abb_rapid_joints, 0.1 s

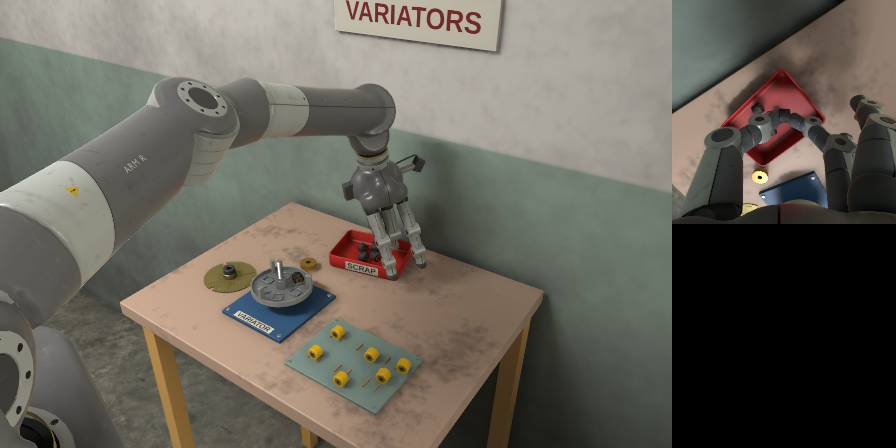R joints -45 85 -55 38 36 74 99, 775 371 65, 19 1 -98, -28 -96 -6, 9, tips 0 -17 175, 30 95 176, 0 15 177, -30 94 177. Torso joints 879. Camera 127 -366 665, 50 70 -50, 80 -59 -3
MoveAbsJ [-45.0,84.7,-55.2,38.4,35.5,74.3,99.2], vmax, fine, tool0;
g_MoveTo 8.6;
Set_thumb [0.0,-16.8,174.8];
Set_index [30.3,94.9,176.0];
Set_middle [0.0,15.1,177.1];
Set_ring [-30.3,94.2,176.6];
Set_torso [879.0];

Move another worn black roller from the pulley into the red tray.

MoveAbsJ [-43.8,87.2,-54.6,36.4,37.2,70.8,101.3], vmax, fine, tool0;
g_MoveTo 0.0;
Set_thumb [0.0,1.8,166.1];
Set_index [30.3,94.6,176.2];
Set_middle [0.0,-13.8,162.1];
